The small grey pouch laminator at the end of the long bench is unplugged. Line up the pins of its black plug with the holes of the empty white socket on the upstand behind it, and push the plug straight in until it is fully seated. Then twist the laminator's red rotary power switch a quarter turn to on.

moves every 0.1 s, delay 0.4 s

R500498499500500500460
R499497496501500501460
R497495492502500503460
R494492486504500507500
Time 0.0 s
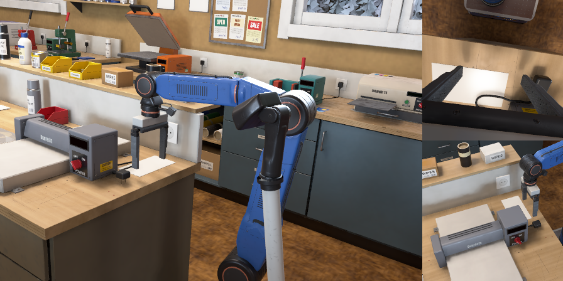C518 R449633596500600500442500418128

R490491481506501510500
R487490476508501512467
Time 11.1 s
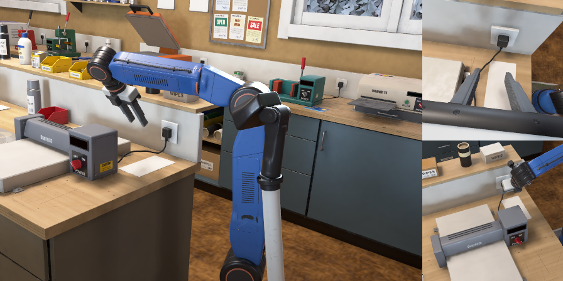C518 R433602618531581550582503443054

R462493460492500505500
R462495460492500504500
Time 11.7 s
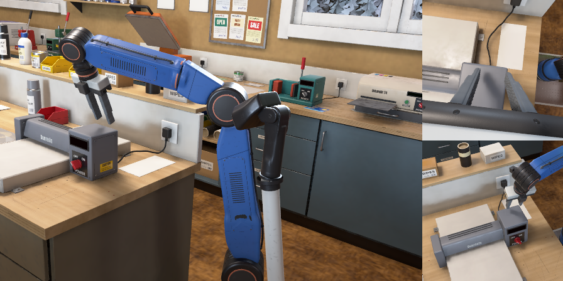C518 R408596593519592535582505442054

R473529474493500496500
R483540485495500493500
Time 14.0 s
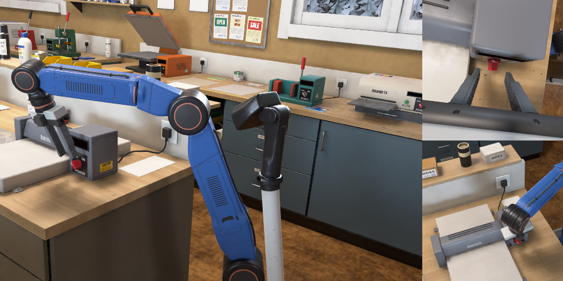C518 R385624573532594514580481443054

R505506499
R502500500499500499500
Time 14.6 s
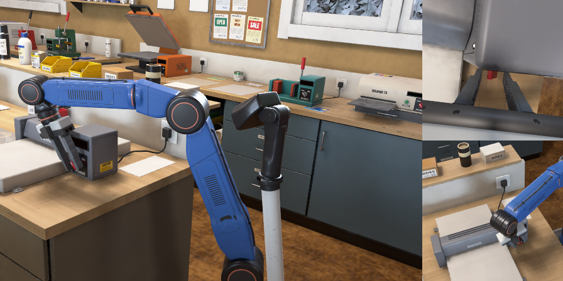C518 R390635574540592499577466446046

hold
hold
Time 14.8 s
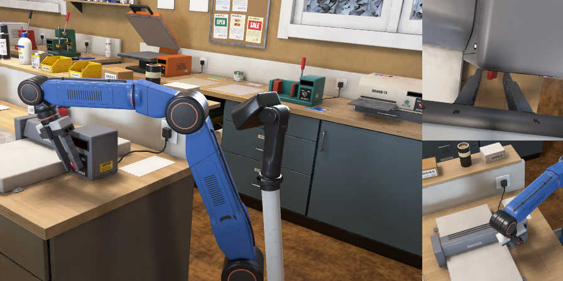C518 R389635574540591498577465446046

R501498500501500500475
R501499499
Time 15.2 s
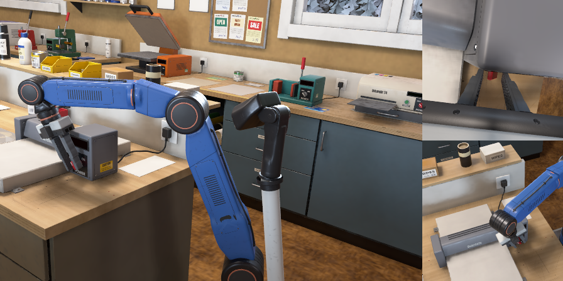C518 R389635574540591498577465446024

hold
hold
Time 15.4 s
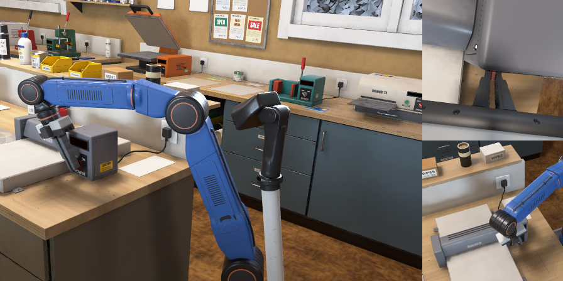C518 R389635574540592499577466446009

hold
R501499499502500503500
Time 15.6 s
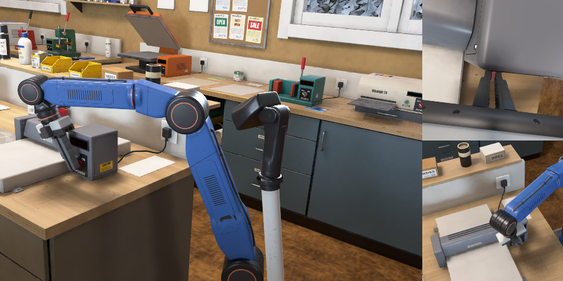C518 R389635574540592499577466446010

R500499500505500507500
R500499500508500512500
R500499500509500514500
R500500500510500515500
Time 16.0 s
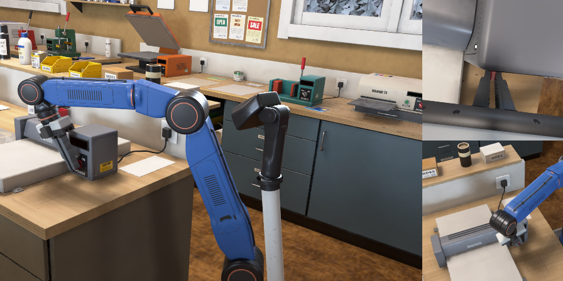C518 R389635574540592499577466446010

R500499500510500515500
R500499500510500516500
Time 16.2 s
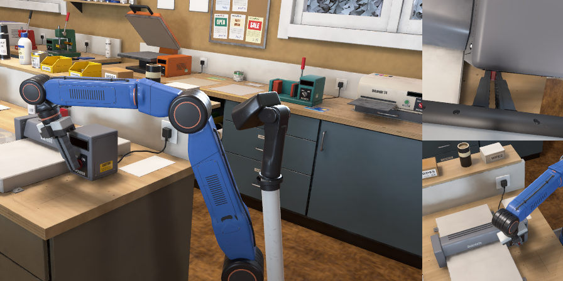C518 R389635574535593502578472445010

R500499500510500516500
R500499500510500515500
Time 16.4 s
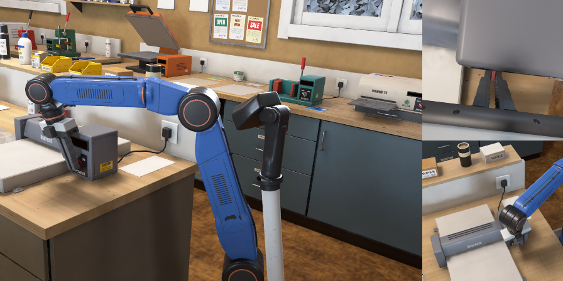C518 R389635575525596510581484443010

R500499500510500515500
R500499500510500515500
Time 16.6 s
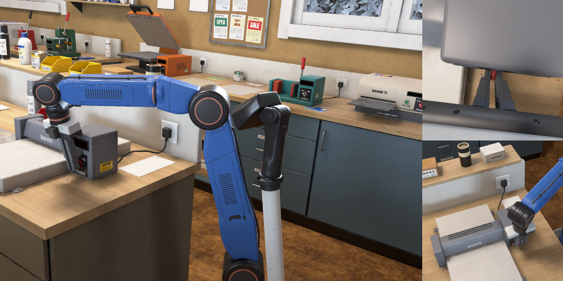C518 R389635575514597517582498442010

R500499500510500515500
R500499501509500515500
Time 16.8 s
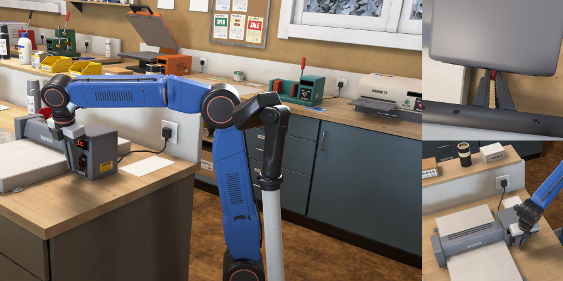C518 R388635575502597526581513443010

R500499501509499515500
R500499501510499516500
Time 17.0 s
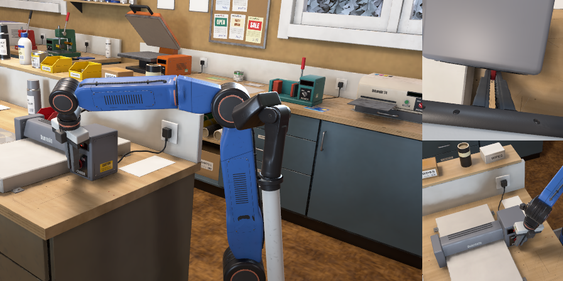C518 R388635575492594534579527444010

R500499501509499515500
R500499500507499512500
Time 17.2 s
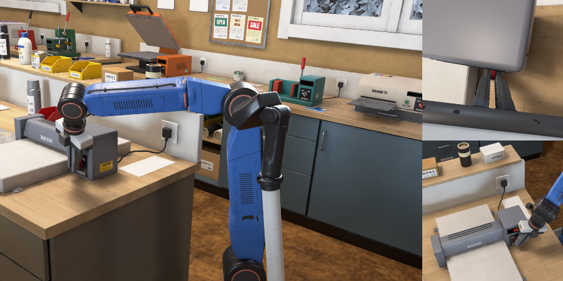C518 R388634575481589541575541447010

R501499500505499509500
R501500500
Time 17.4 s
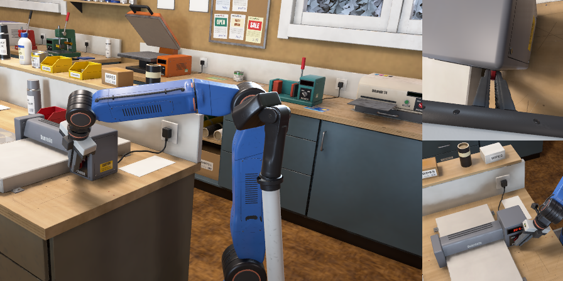C518 R387634576472583548569553451010

hold
R501500500500500501500
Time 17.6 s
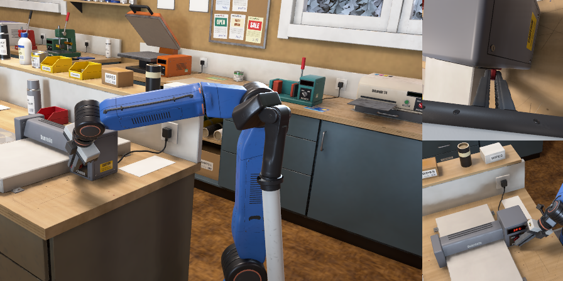C518 R387634576462574555562564456010

hold
hold
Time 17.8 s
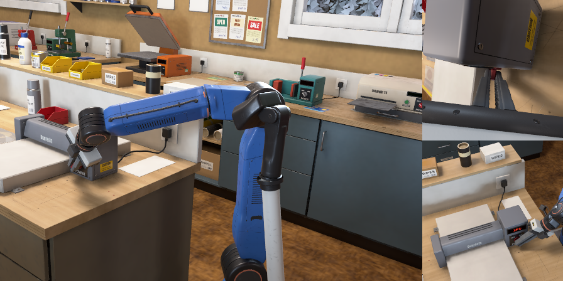C518 R387634576457569558558571459010

R501498499500500500500
hold
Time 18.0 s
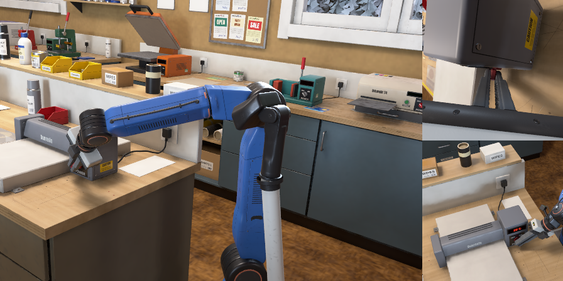C518 R387634576457569558558571459010

hold
hold
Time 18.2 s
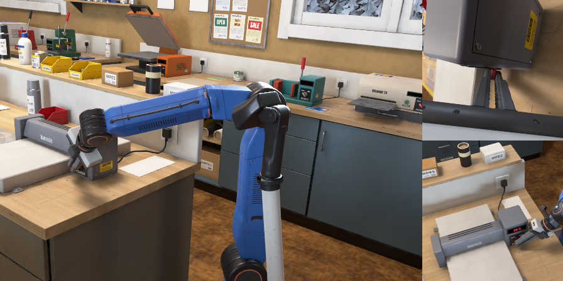C518 R387634576457569558558571459010

hold
hold
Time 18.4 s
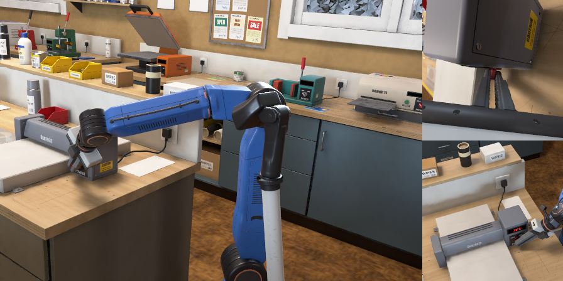C518 R387634576457569558558571459010

hold
hold
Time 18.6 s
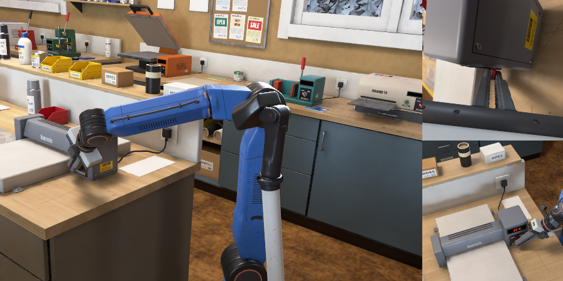C518 R387634576457569558558571459010

R501498499500500500534
hold
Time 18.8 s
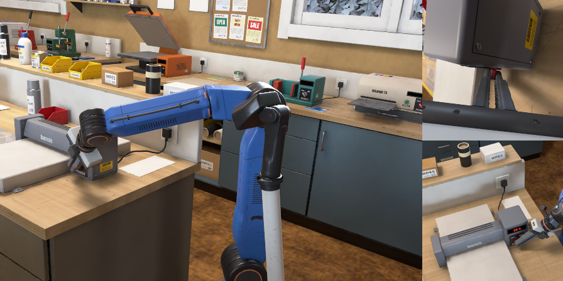C518 R387634576457569558558571459010

hold
hold
hold
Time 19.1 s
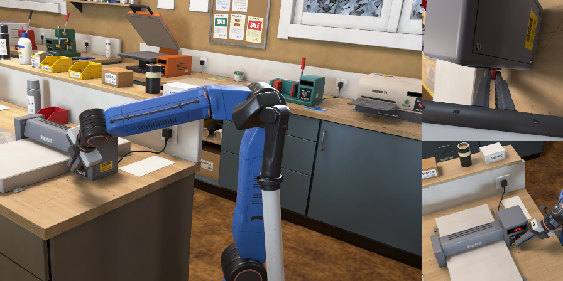C518 R387634576457569558558571459010

hold
hold
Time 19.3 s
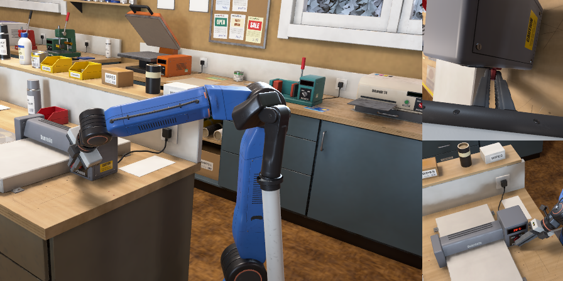C518 R387634576457569558558571459010

R502496497500500501500
R505492492
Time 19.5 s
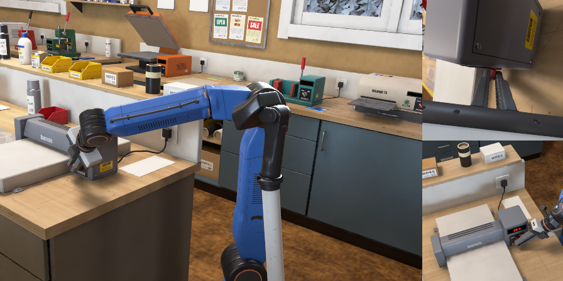C518 R387634576457569558558571459028

R508485484
R510478475
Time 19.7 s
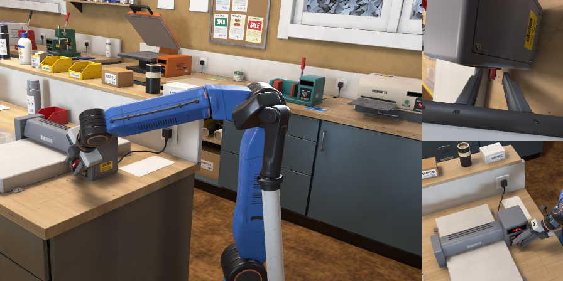C518 R387634576457569558558571459044

R509474469
R507475467
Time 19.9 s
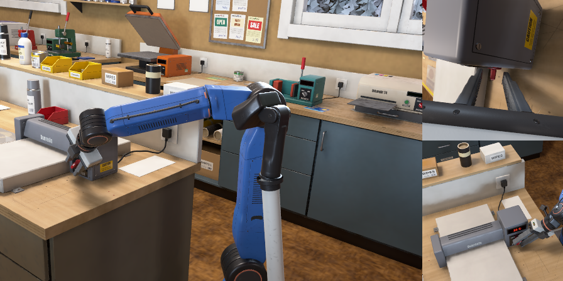C518 R387633575457569558558571459044

R504480472
R503486480
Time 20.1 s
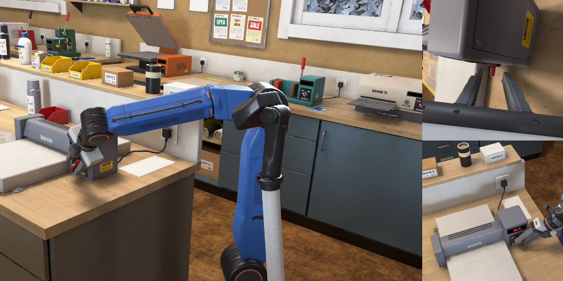C518 R388631572456569558557571459044

R502491489
R501496495
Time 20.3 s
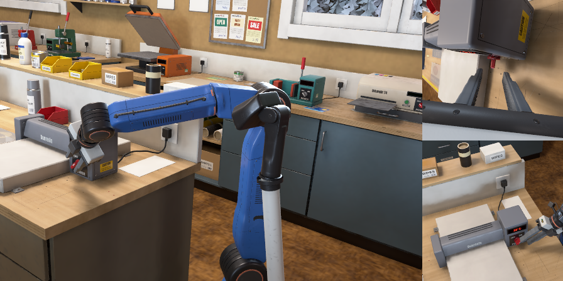C518 R390626566456569558557571459044

hold
hold
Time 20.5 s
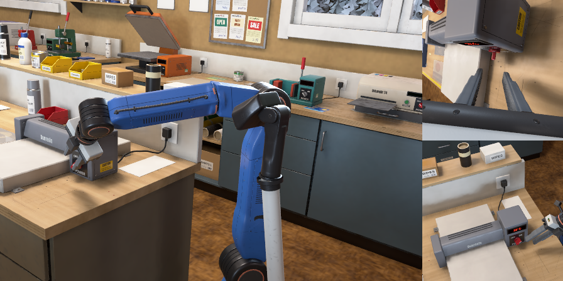C518 R391621559456569558557571459044

hold
hold
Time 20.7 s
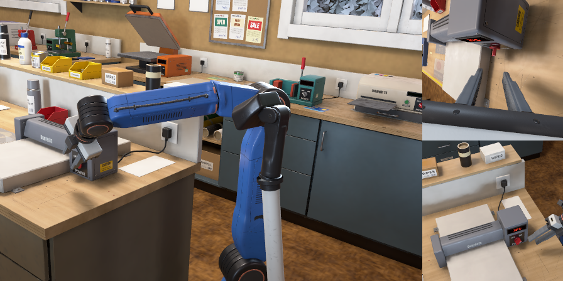C518 R391620557456569558557571459044

hold
R501498499
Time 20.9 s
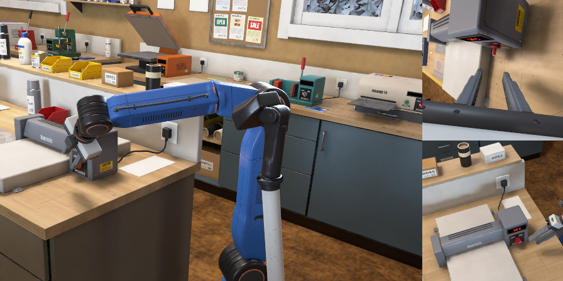C518 R391620556456569558557571459044

hold
hold
hold
